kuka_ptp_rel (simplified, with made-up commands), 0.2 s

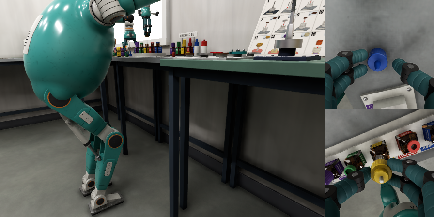R joints 133 46 -71 107 113 -96 -159, 400 0 1000, 0 0 -100, -31 -95 0, 17, tips 0 -18 145, 12 17 146, -12 16 146. L joints 116 89 -80 129 -77 84 46, 408 242 892, 0 0 -100, 95 -33 0, 33, tips 0 26 145, 12 -24 146, -12 -24 147. Torso joints 371. Base. Camera -270 -1100 883, 56 78 -28, 81 -58 -2

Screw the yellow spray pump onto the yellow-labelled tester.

R: PTP_REL {A1 -1.63, A2 -0.39, A3 -0.68, A4 1.03, A5 -1.80, A6 1.23, A7 0.52}
R: GRIP(2.3)
L: PTP_REL {A1 -0.82, A2 -0.17, A3 -0.36, A4 0.16, A5 -0.95, A6 -0.75, A7 0.14}
L: GRIP(24.8)
L: SET_thumb({thumb_x 0.0, thumb_y -3.3, thumb_z 0.3})
L: SET_index({index_x 0.0, index_y 4.1, index_z 0.0})
L: SET_middle({middle_x 0.0, middle_y 4.9, middle_z -0.1})
